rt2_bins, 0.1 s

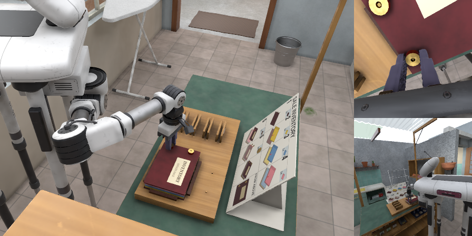R 534 -119 85, 0 0 -100, -62 -78 0, 21. Camera 439 -935 916, 10 75 -65, 99 -9 6

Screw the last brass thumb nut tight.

0 128 128 128 128 128 82 217
